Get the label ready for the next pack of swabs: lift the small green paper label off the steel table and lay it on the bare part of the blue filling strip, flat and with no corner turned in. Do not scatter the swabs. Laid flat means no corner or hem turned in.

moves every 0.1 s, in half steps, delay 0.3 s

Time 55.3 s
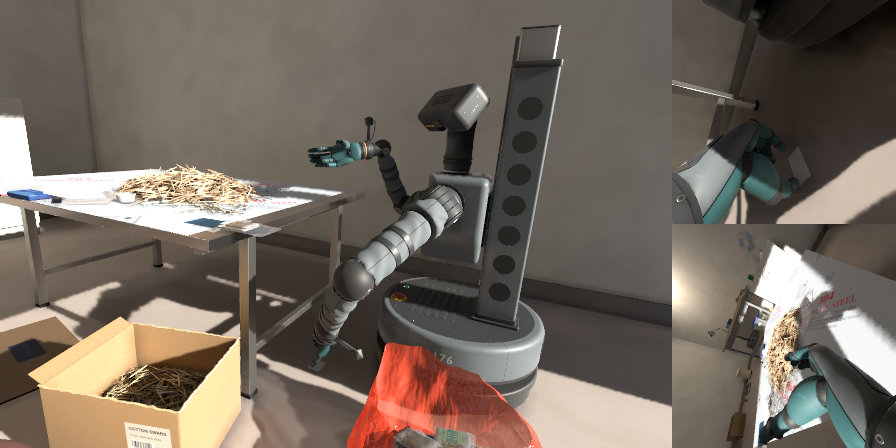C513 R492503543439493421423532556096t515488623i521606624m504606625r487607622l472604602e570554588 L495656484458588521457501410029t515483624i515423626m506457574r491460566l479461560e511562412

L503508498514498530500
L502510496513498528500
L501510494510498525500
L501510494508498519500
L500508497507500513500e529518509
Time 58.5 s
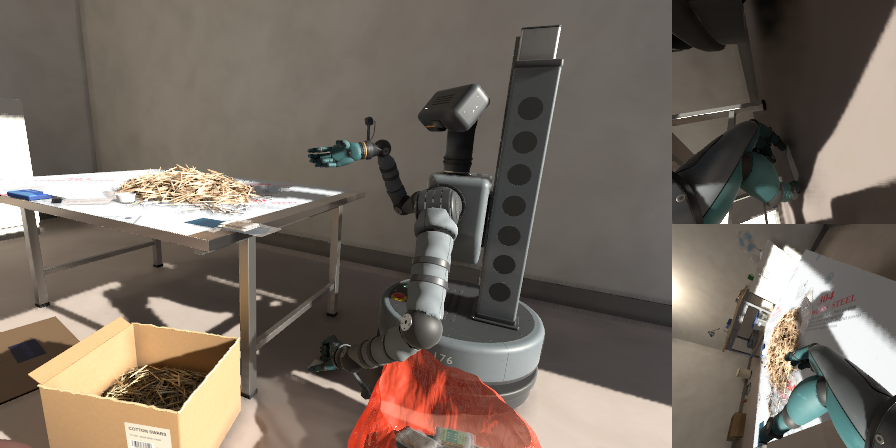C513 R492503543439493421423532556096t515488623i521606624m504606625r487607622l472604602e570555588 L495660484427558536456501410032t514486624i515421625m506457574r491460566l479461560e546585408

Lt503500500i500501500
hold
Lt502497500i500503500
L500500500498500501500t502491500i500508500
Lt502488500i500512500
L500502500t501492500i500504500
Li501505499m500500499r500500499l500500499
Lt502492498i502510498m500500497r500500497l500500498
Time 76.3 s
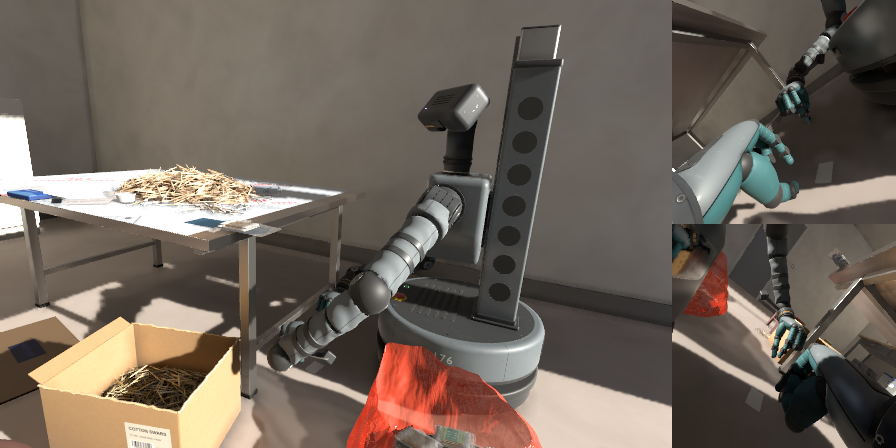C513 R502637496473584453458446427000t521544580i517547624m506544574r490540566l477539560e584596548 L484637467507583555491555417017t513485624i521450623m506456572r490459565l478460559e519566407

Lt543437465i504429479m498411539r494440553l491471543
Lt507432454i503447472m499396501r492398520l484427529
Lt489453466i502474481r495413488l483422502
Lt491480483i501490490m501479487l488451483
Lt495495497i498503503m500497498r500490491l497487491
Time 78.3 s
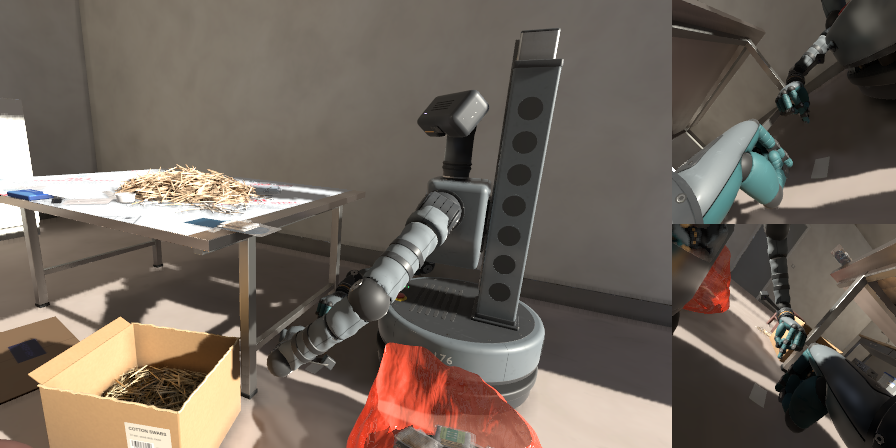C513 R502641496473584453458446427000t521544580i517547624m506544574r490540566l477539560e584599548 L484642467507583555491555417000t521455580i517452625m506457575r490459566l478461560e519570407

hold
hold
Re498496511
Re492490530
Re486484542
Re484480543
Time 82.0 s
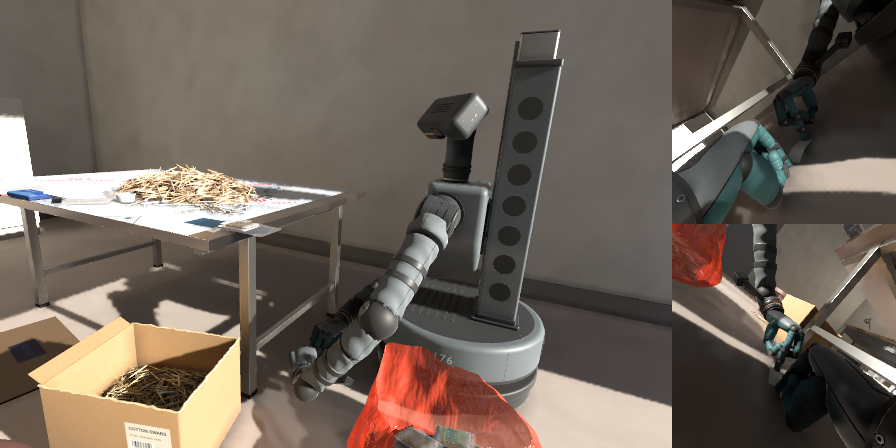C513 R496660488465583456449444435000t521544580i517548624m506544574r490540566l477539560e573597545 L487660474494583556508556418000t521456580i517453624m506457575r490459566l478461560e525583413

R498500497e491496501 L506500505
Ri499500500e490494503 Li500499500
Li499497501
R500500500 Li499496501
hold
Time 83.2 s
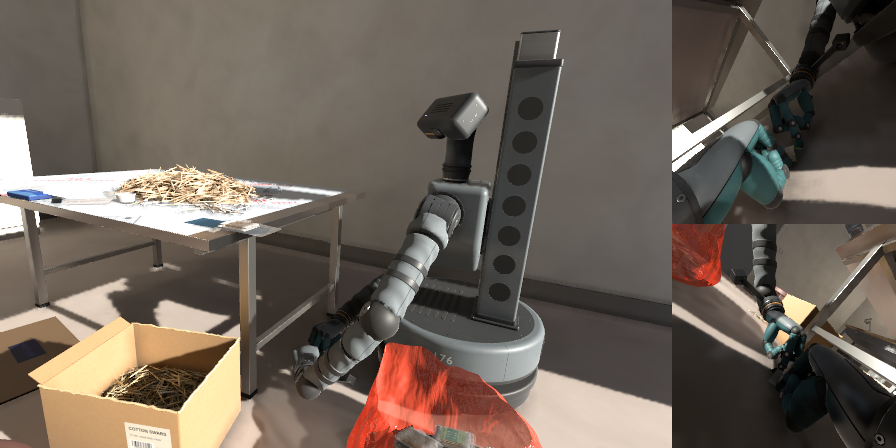C513 R495660487465583456449444435000t521544580i517548625m506544574r490540566l477539560e571596545 L489660476494583556508556418000t521456580i517451625m506457575r490459566l478461560e526583413

R500490500 L500492500i499500500
R500486500 L501488502i500501500
R500484500 L501484502i500501500
R500482500 L500480500
R499478498 L500478500
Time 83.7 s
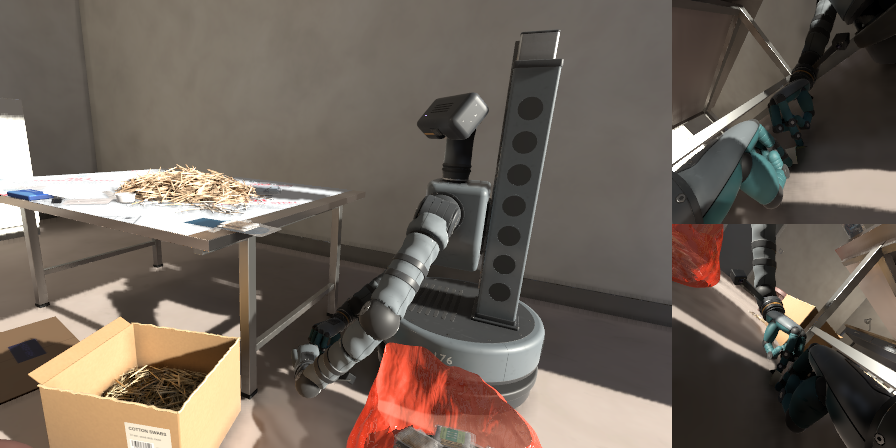C513 R495658487465583456449444435000t521544580i517548625m506544574r490540566l477539560e572596547 L489659476494583556508556418000t521456580i517451625m506457575r490459566l478461560e526582411

R500480500 L500480500
R500484500 L500484500
R502488499 L500488500
R500492500 L500492500
hold
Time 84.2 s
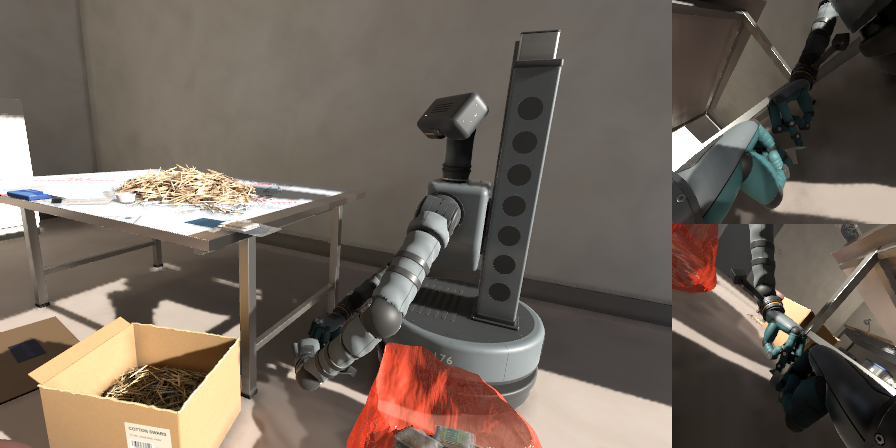C513 R495654487465583456449444435000t521544580i517548625m506544574r490540566l477539560e572595551 L489654476494583556508556418000t521456580i517452624m506457575r490459566l478461560e526579408

R500498500
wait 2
R500498500 L501496502
R499496498
R499494498 L501494502
R502490499 L503492500
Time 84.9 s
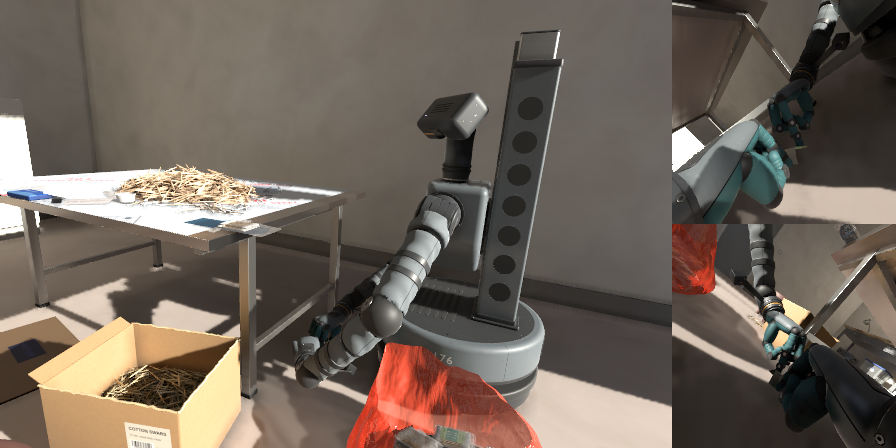C513 R495653486465583456449444435000t521544580i517548625m506544574r490540566l477539560e572595552 L489653476494583556508556418000t521456580i517452624m506457575r490459566l478461560e526578407

R503486500 L506486501
R504480499 L506480501
R507474500 L506472501
R508470501 L507468500
R510466503 L511464502
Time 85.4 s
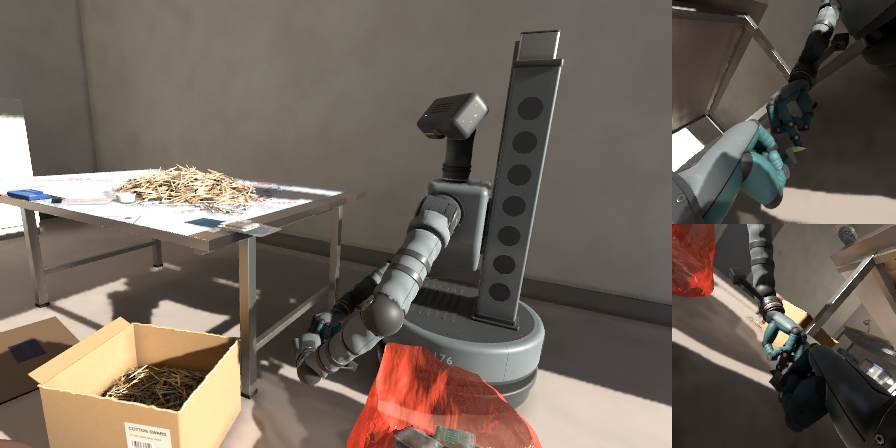C513 R495650486465583456449444435000t521544580i517548625m506544574r490540566l477539560e572594555 L490650477494583556508556418000t521456580i517452624m506457575r490459566l478461560e526576405

R514460502 L514462502
R517458503 L517460503
R518460502 L520460503
R521462502 L522462504
R522464504 L522462504
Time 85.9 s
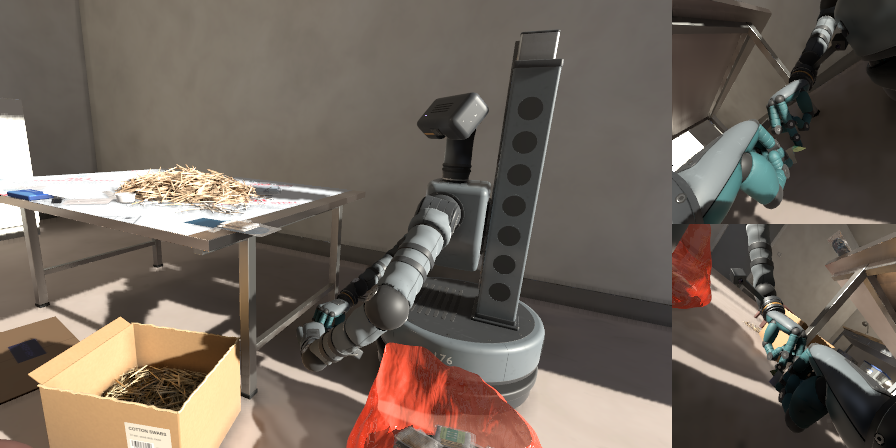C513 R499640487465583456449444435000t521544580i517548625m506544574r490540566l477539560e572588565 L493640477494583556508556417000t521456580i517452624m506457575r490459566l478461560e527568398

R522468504 L521466502
R521472502 L521472502
R518478502 L518478502
R514484502 L514484502
R508488501 L510490503
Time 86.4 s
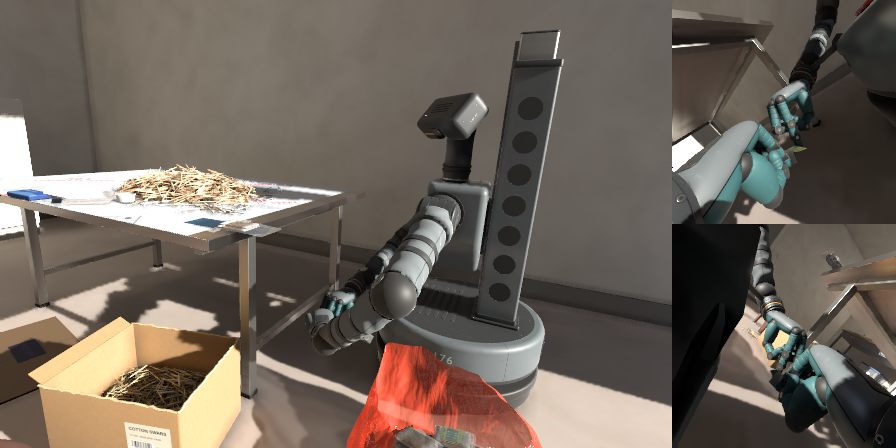C513 R505631487465583456449444435000t521544580i517548625m506544574r490540566l477539560e571581573 L499631478494583556508556418000t521456580i517452624m506457575r490459566l478461560e528560393

R506492501 L506492501
R504494499 L504494499
R503496500 L504496499
R503498500 L503498500
hold
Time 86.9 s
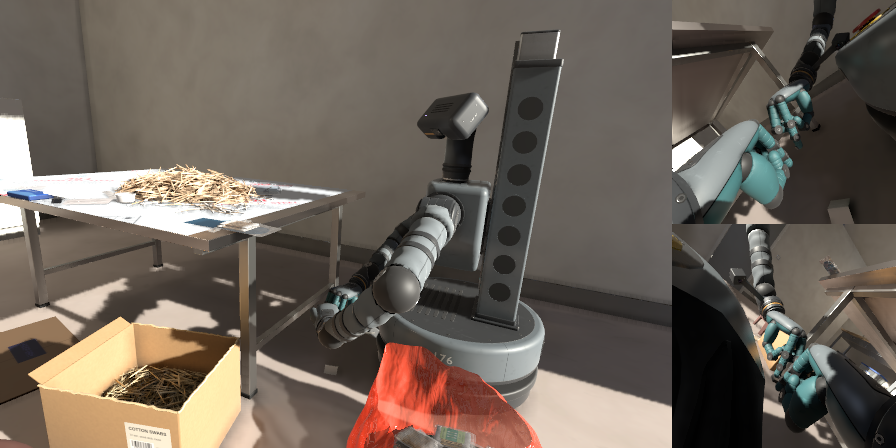C513 R507628488465583456449444435000t521544580i517548625m506544574r490540566l477539560e571579576 L501628478494583556508556418000t521456580i517452624m506457575r490459566l478461560e529557392

hold
hold
R498488511 L501502502497502502500
R496478525 L501504502491502504500
R500468542 L504506502486504508500
R508462553499502498500 L507508503483506510500
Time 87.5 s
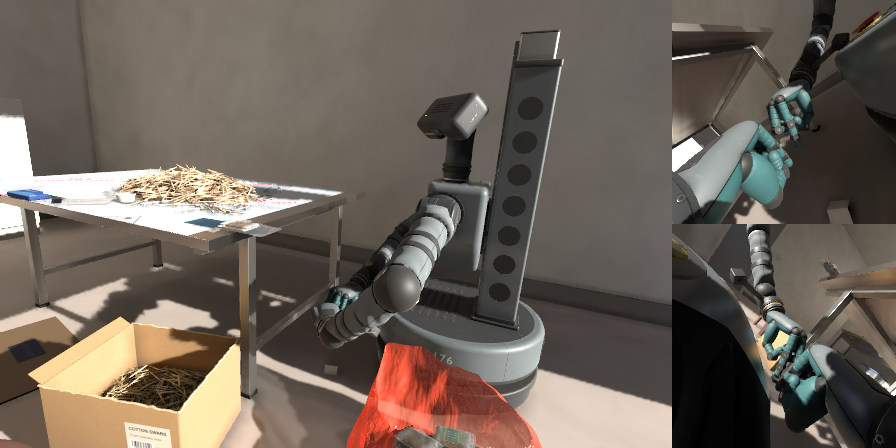C513 R507627489465583456449444435000t521544580i517548625m506544574r490540566l477539560e571578577 L501628478494583555508555417000t521456580i517452624m506457575r490459566l478461560e529557392

R518462566499506498500 L507512503481508511500
R528464573500510500500 L506512505479508512500
R539466575500510500500 L506512505478508513500
R542472573500510500500 L508514504477508512500
R540480560500508500500 L507514503479508512500
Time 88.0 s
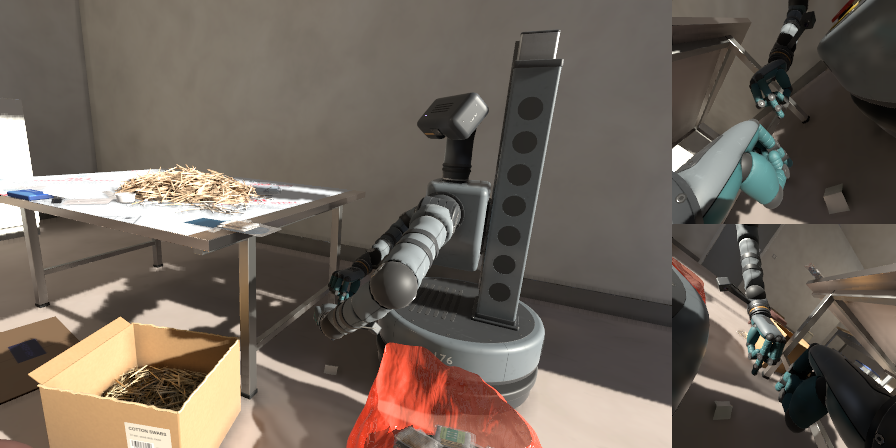C513 R511617504463583458446444437000t521544580i517548625m506544574r490540566l477539560e580568588 L503632479488590541498541409000t521456580i517452624m506457575r490459566l478461560e527555393

R535488549500506500500 L507512503481508511500
R530492538500504500500 L505510504484506509500
R521494527 L503506505489504508500
R514496517500502500500 L507506503489504505500
R512498516 L507506503489504505500
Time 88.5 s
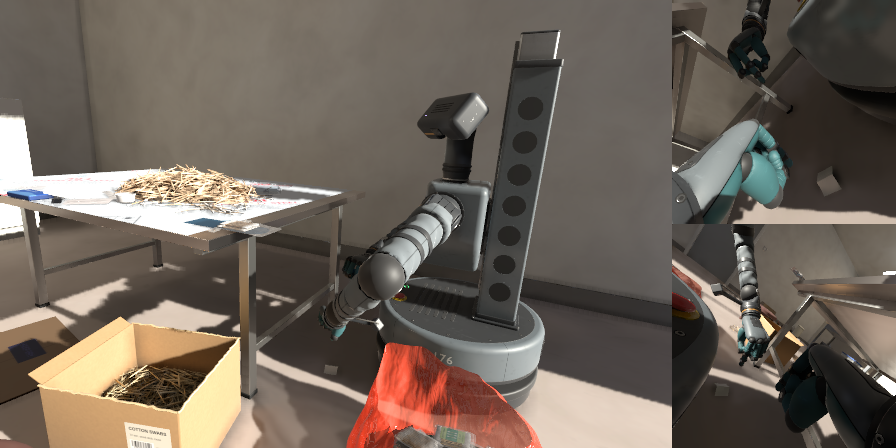C513 R520612519460583460442444441000t521544580i517548625m506544574r490540566l477539560e596563594 L504635479481595526489524404000t521456580i517452624m506457575r490459566l478461560e522553395

R512498516500502500500 L503508500487504507500
R512496513 L506510501484506509500
R511496512 L503512500483506510500
R510498510 L503512500483506510500
R506498505500502500500 L504510499484506509500e475492530
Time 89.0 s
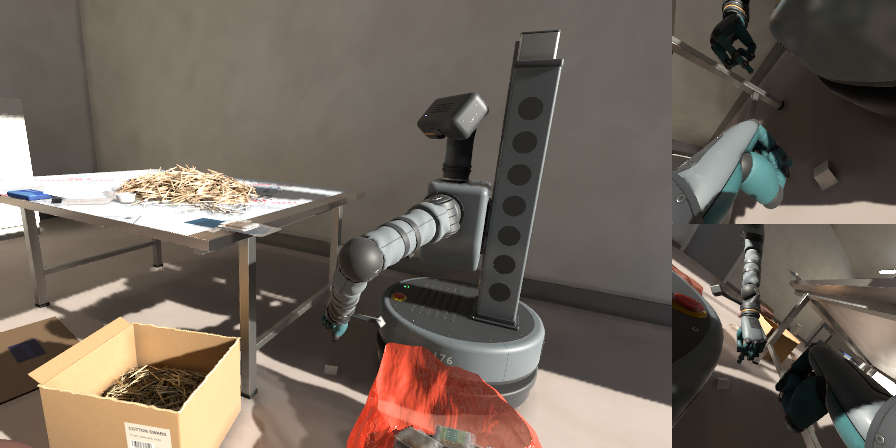C513 R524611524460583461441444442000t521544580i517548625m506544574r490540566l477539560e604561595 L505637480476596517484513402000t521456580i517452624m506457575r490459566l478461560e513548401

R502500503 L504506499
hold
hold
hold
hold
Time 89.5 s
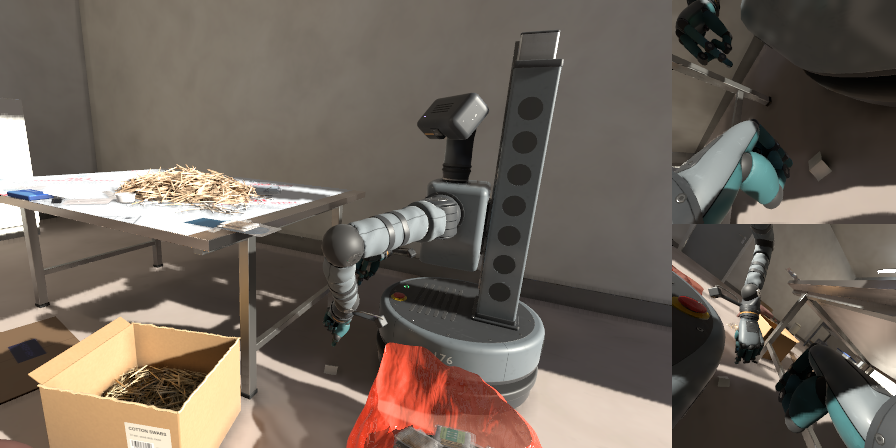C513 R526611526460583461440444443000t521544580i517548625m506544574r490540566l477539560e608560595 L505640479470595507479500402000t521456580i517452624m506457575r490459566l478461560e505544410

Li500499500
Lt500500510i499490503
Lt498509529i497472504
Lt496533541i498455501
Lt495549531i499457497l501500499
Lt496546512i500471496
Lt498525501
Lt499511498i500492497
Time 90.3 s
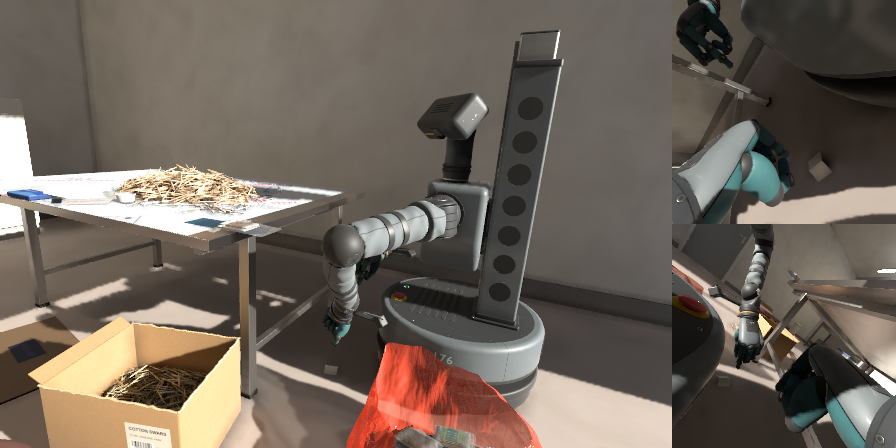C513 R526611526460583461440444443000t521544580i517548625m506544574r490540566l477539560e608560595 L505640479470595507479500402023t518475619i515418629m506457575r490459566l478461560e505544409

Lt500504499
hold
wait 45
L500504500t500490501i500504500
L500510500t500485501i500510500
L500514500t500485501i500509500
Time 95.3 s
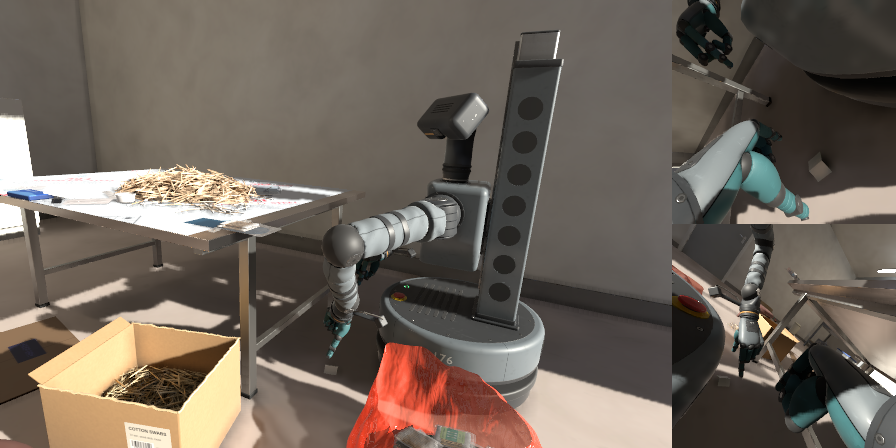C513 R526611526460583461440444443000t521544580i517548625m506544574r490540566l477539560e608560595 L505640479470595507479500402070t515512623i515399625m506457575r490459566l479461559e505544409

L500518500t500487500i500506498e504520499
L500520500t500486500i500507499e506524498
L500524500t500487500i500511500e504524499
L500524500t500489500i500513500e504524502
L500524500t500501500i500505500e506524501
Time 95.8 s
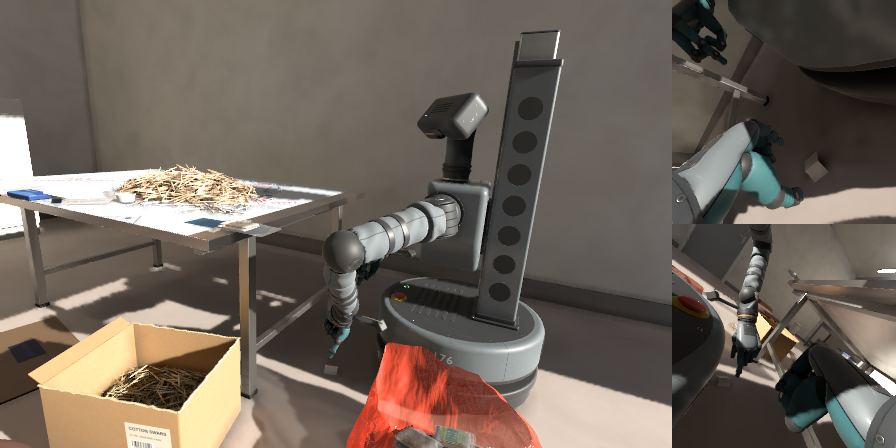C513 R525611526460583461440444443000t521544580i517548625m506544574r490540566l477539560e608560595 L505644479470595506479500402041t515490624i515412625m506457575r490459566l479461559e506548409

L500524500t500497500i500504500m500500499r500500499e507526503
L500526500t500501500m500499500r500501500
L500524500t500497500i500505500m501500500
L500522500i500502500m500500501
L500520500t501493499i501506499m500500499r500499499l500500499
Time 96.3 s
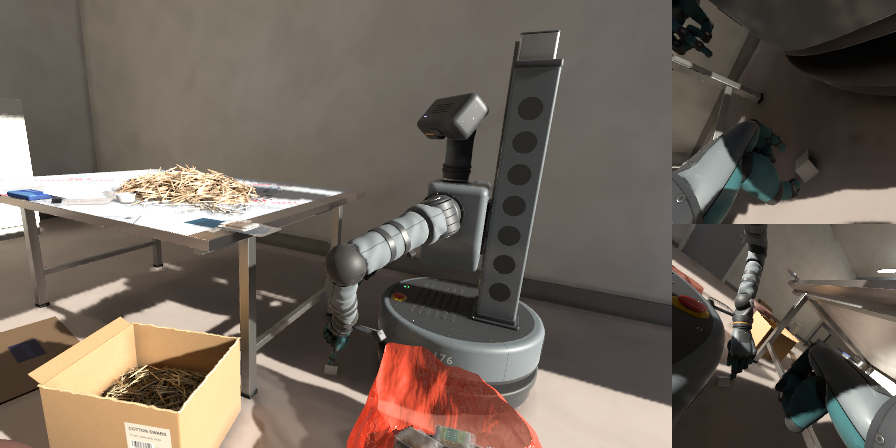C513 R526611526460583461440444443000t521544580i517548625m506544574r490540566l477539560e608560595 L505650479470595506479500402027t515482624i515423625m506457574r490460566l479461559e507554410

L500518500t500499500i500501500m499500500r500499500l500500501
L501516502t500496500i500505500m500500499r500500499l501500500
L500514500t500502500i500498500m500500501r500500501
L500512500t500501500i500499500
L500510500
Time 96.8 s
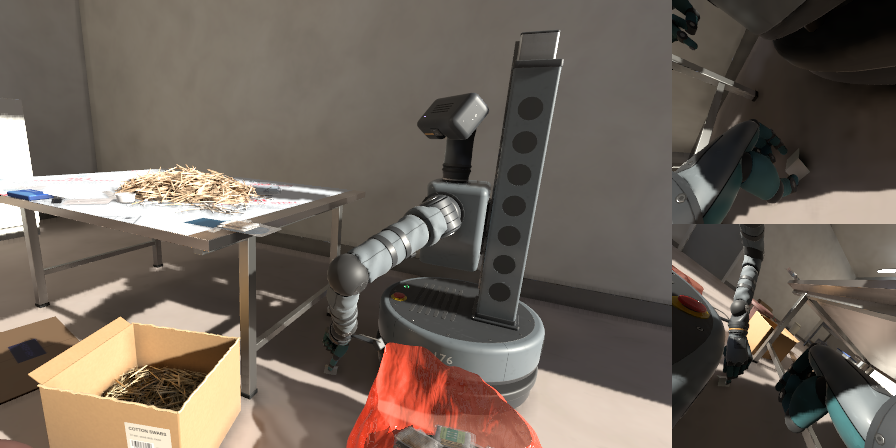C513 R526611526460583461440444443000t521544580i517548625m506544574r490540566l477539560e608560595 L505657479470595506479500402021t515478624i515429625m506457574r490460566l479461559e509560411

L500506500
L500504500
hold
hold
Li499500500
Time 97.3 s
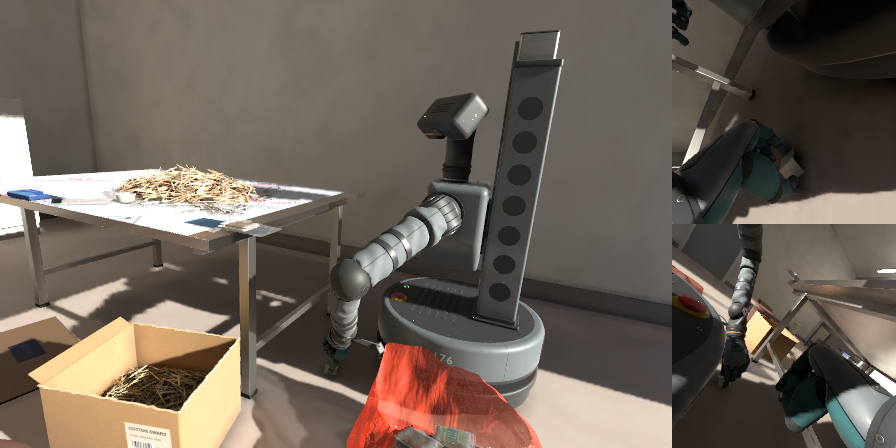C513 R526611526460583461440444443000t521544580i517548625m506544574r490540566l477539560e608560595 L505659479470595507479500402022t515479624i516428625m506456575r490460566l479461559e509562411

hold
Lt500499500
hold
Lt500497500i500502500
Lt500492500i500508500
Lt500488500i501512500
L500500500t500488500i501512500
Lt500498499i500504499m500500499r500500499
Lt501494498i501509497m500500498r500500498l500500499
Lt501489497i502512496m500500497r500500497l500500497
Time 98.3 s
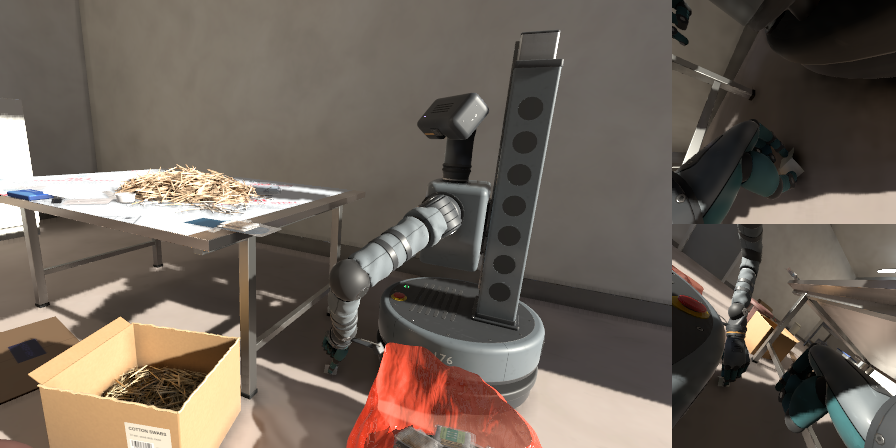C513 R526611526460583461440444443000t521544580i517548625m506544574r490540566l477539560e608560595 L505659480470595507479500402007t515469624i515437626m506456575r490460566l479461559e509562411

Lt501491498i501508498m500500497r500500497
Lt500499500i500500501m500500497r500500497l501500497
Lt500502501i500498501m500500497r500500497
Lt500501501i500499501m500500497l500499498
Lm500500497r499499498
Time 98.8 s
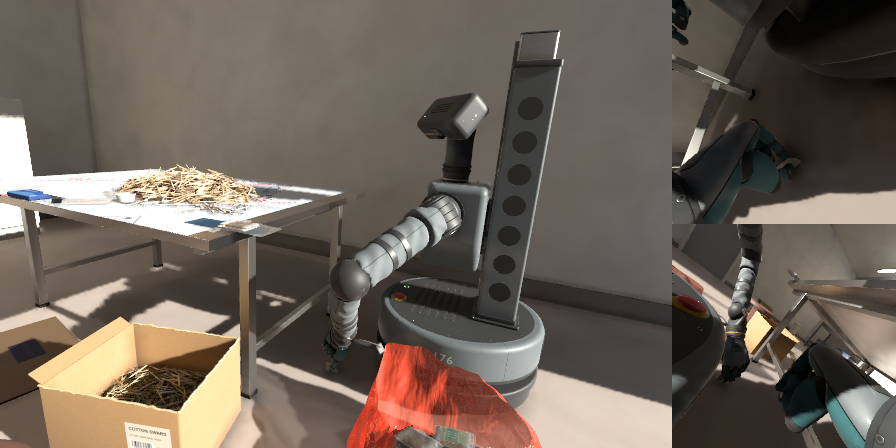C513 R526611526460583461440444443000t521544580i517548625m506544574r490540566l477539560e608560595 L505659479470595506479500402000t516461622i517446623m506456571r491460563l479461556e509562411

Lt500499500i500501500
Lt500498500i500501500
Lt500499500
Lm500500501
Lt500499500i500501500r500499500l500500501
L500498500
Lm500500501r500500501
L500496500
L500492500t499500500i499500500m500500502r500500502l501500501
L500482500
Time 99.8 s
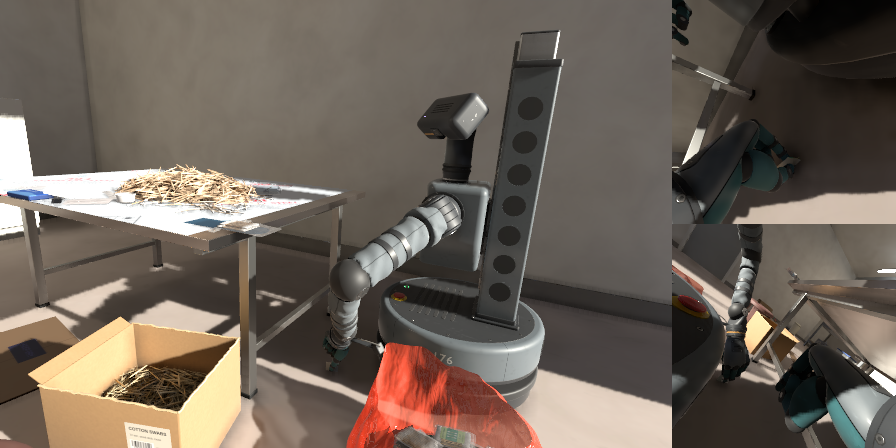C513 R526611526460583461440444443000t521544580i517548625m506544574r490540566l477539560e608560595 L505659479470595507479500402000t516461624i517446625m506456568r490459560l478460555e509562411

L500474500r500500501l500500501
L500466500m500500501r500501501l500500501
L500460500t500501500
L500458500i500499500m500500501
L500460500r500500501
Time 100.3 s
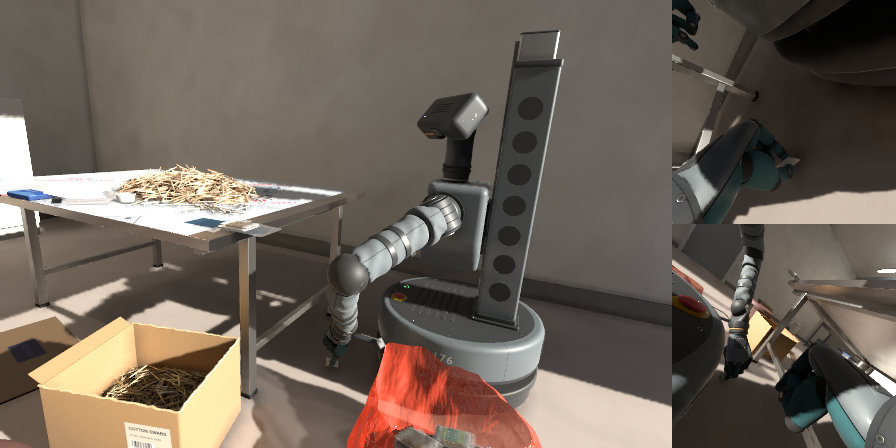C513 R525611526460583461440444443000t521544580i517548625m506544574r490540566l477539560e608560595 L505653479470595507479500402000t515461624i516446625m506456570r490459562l478460556e508557410

L500466500l501500501
L500474500
L500484500
L500490500e502496496
Lm500500501e505502494
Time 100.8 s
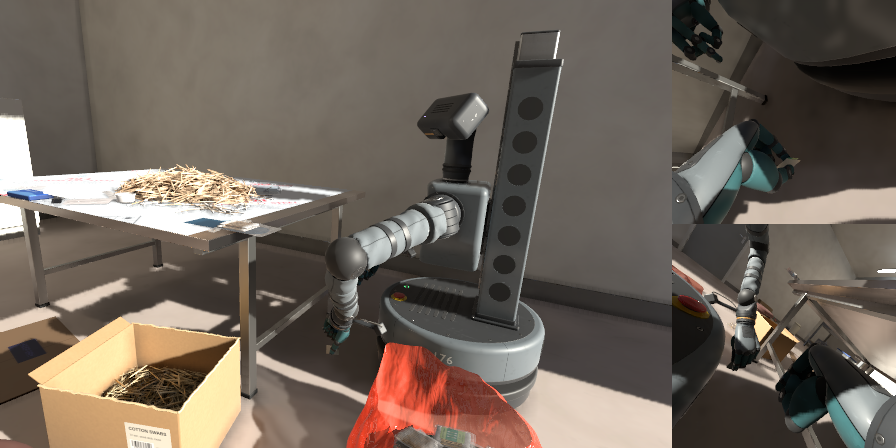C513 R525611526460583461440444443000t521544580i517548625m506544574r490540566l477539560e608560595 L505644479470595507479500402000t515462624i516445625m506456571r490460564l479460557e507550409

hold
hold
L500498500
hold
hold
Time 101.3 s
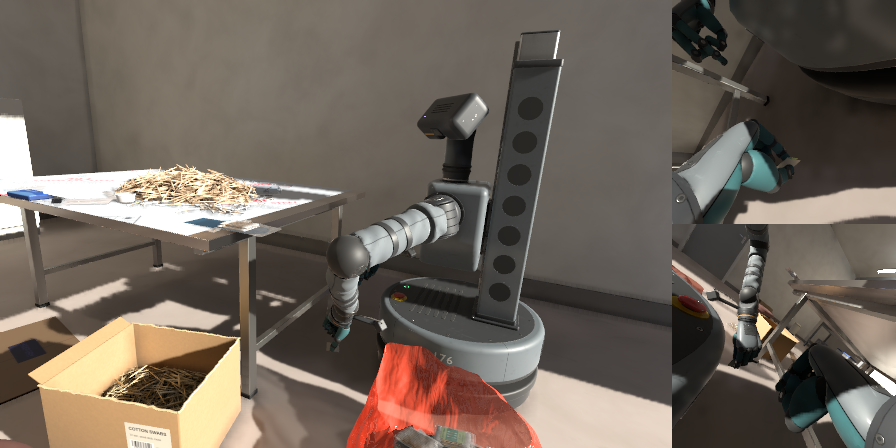C513 R525611526460583461440444443000t521544580i517548625m506544574r490540566l477539560e608560595 L505642479470595507479500402000t515462624i516445625m506456572r490459564l479460557e507549407

hold
R502496499 L500496500
R500490500e503496498 L500490500e500492500
R500482500e505488497 L500484500e500486500
R500476500e502480499 L500478500e500480500
R500472500e500472500 L500472500e498472501
R500466500e500466500 L502466499e498466501
R500460500e500460500 L500458500e498460501
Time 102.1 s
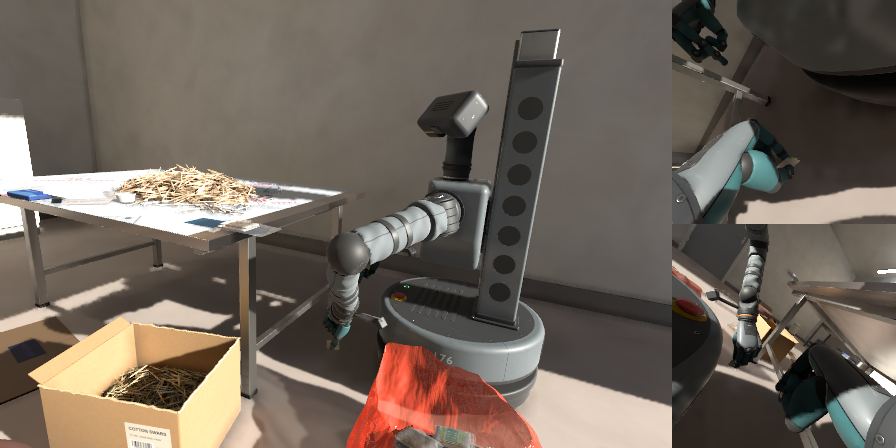C513 R526608526460583461440444443000t521544580i517548625m506544574r490540566l477539560e608558595 L505640479470595507479500402000t515462624i516445625m506456572r490459564l479460557e508545407

R502454499e498456501 L500454500e500456500
R502448499e498450504 L500448500e499452498
R500454500e498456501 L500454500e500458500
R500456500e498458501 L500456500e498458501
R502462499e500462500 L502462499e498462501
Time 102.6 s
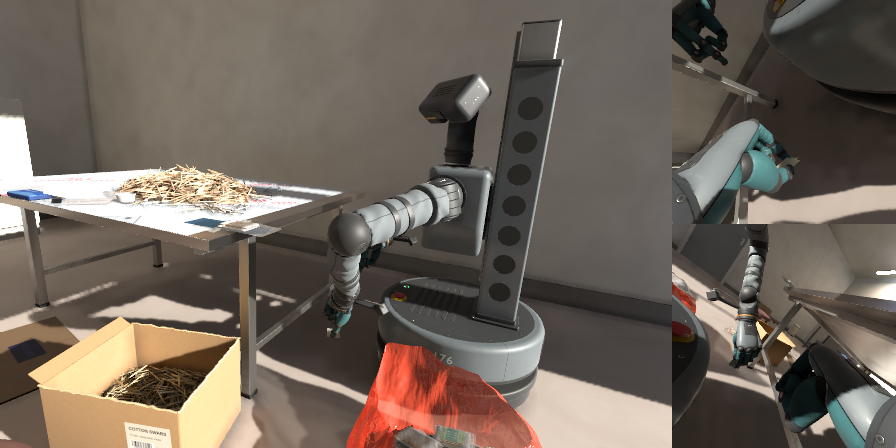C513 R525599526460583461440444443000t521544580i517548625m506544574r490540566l477539560e608549595 L505630479470595507479500402000t515462624i516445625m506456572r490459564l479460557e508537407

R500462500e500462500 L501462502e498464501
R500460500e500462500 L500460500e498462501
R500462500e500462500 L500462500e498462501
R500460500e500460500 L500460500e498462501
R502462499e500462500 L500462500e498462501
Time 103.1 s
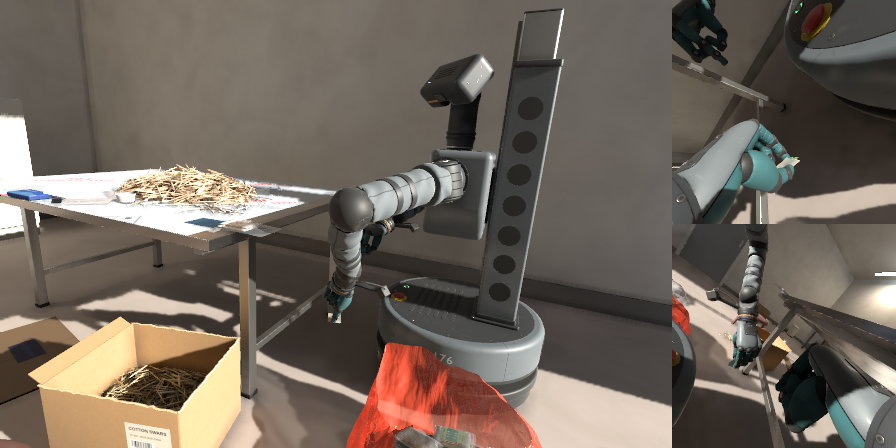C513 R525586526460583461440444443000t521544580i517548625m506544574r490540566l477539560e608535595 L505617480470595507479500402000t515462624i516445625m506456572r490459564l479460557e508523407

R502462499e500464500 L502462499e498464501
R501466502e500466500 L502466499e498466501
R500466500e500466500 L500466500e498466501
R500464500e499464498 L500464500e498464501
R502460499e499462498 L500460500e498462501
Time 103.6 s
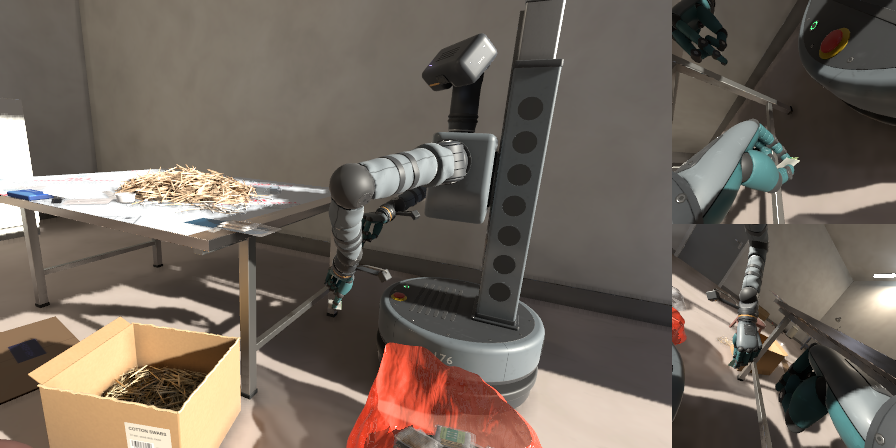C513 R525575526460583461440444443000t521544580i517548625m506544574r490540566l477539560e608525595 L505607479470595507479500402000t515462624i516445625m506456572r490459564l479460557e508512407

R502460499e500462500 L500460500e498462501
R500464500e499464498 L500464500e498466501
R500462500e500460500 L500460500e500462500
R502458499e500460500 L503458500e498460501
R502458499e500460500 L502460499e498460501
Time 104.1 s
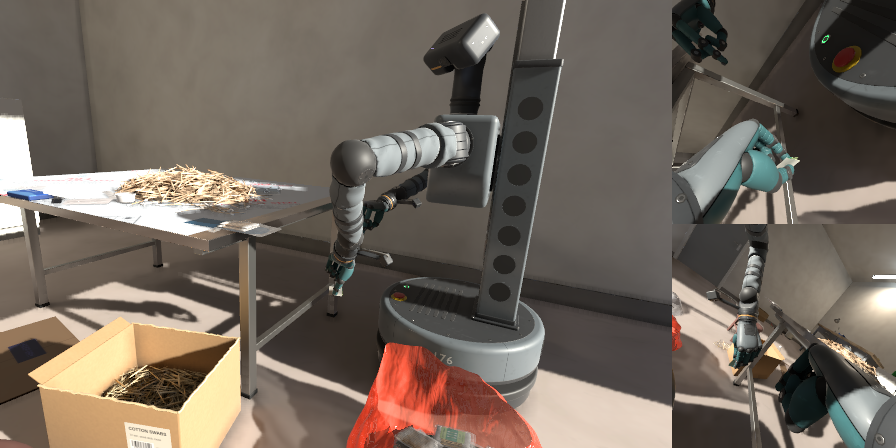C513 R526565526460583461440444443000t521544580i517548625m506544574r490540566l477539560e608514595 L505596479470595507479500402000t515462624i516445625m506456572r490459564l479460557e508502407

R500460500e500460500 L500462500e498462501
R500458500e500458500 L500458500e498458501
R500458500e500460500 L500458500e498458501
R503460500e500462500 L500460500e498460501
R503462500e500462500 L502462499e500462500
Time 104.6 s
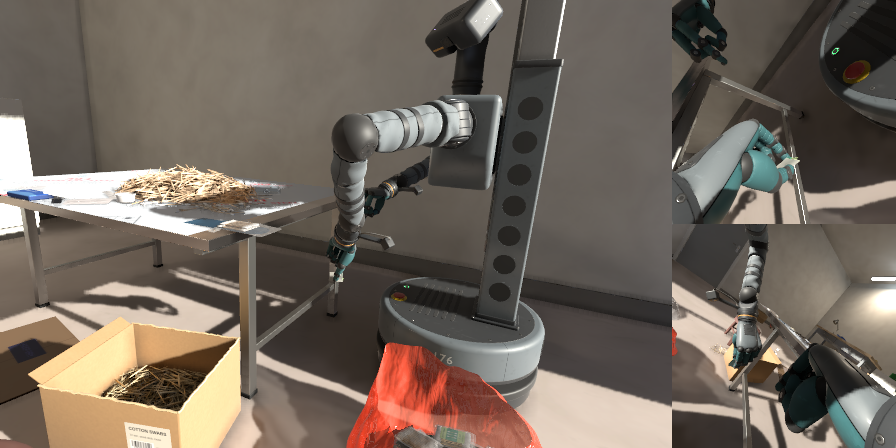C513 R525554526460583461440444443000t521544580i517548625m506544574r490540566l477539560e608503595 L505586479470595507479500402000t515462624i516445625m506456572r490459564l479460557e508491407

R500458500e498460501 L503458500e500460500
R500464500e499464498 L500462500e498464501
R502464499e499464498 L500462500e498462501
R502460499e500460500 L500460500e498460501
R500456500e498458501 L502458499e498460501
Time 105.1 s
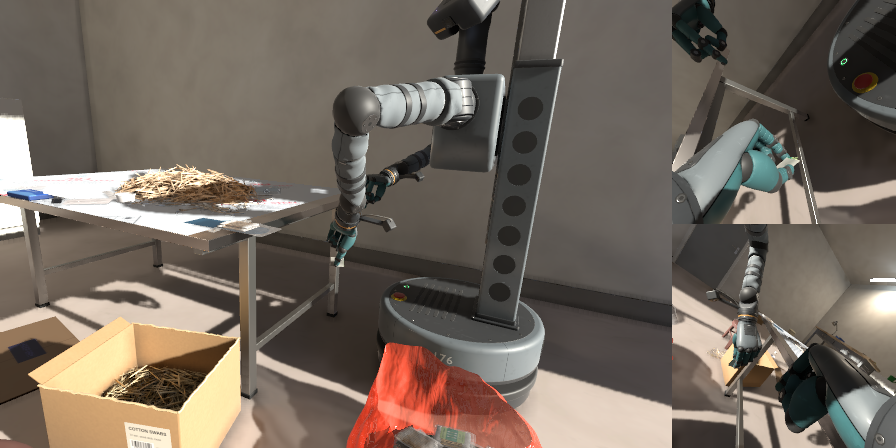C513 R525543526460583461440444443000t521544580i517548625m506544574r490540566l477539560e608492595 L505574479470595507479500402000t515462624i516445625m506456572r490459564l479460557e508480407

R500462500e500462500 L502462499e498462501
R502460499e500462500 L500460500e498462501
R502460499e500462500 L501460502e498462501
R501462502e499462498 L503462500e498464501
R501462502e499460498 L502460499e498462501
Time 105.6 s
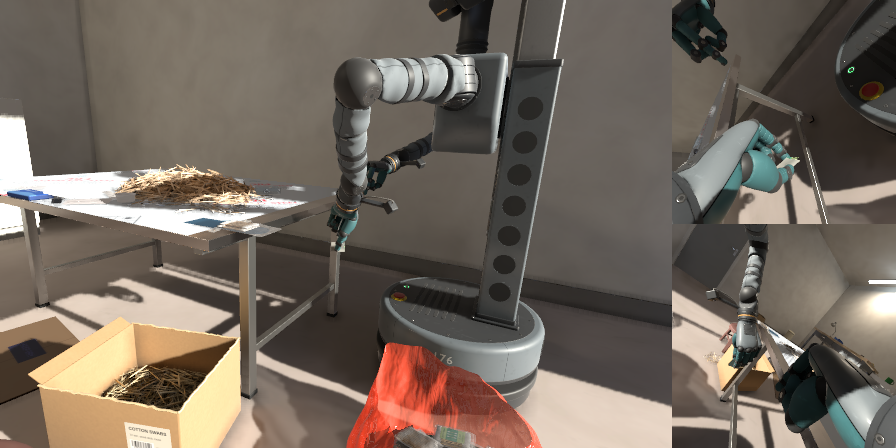C513 R525533526460583461440444443000t521544580i517548625m506544574r490540566l477539560e608482595 L505564479470595506479500402000t515462624i516445625m506456572r490459564l479460557e508469407

R502458499e497460500 L500458500e498458501
R502460499e497462500 L500460500e498460501
R500462500e499462498 L500462500e498462501
R500462500e499464498 L500464500e500462503
R502466499e500466497 L502466499e500466503
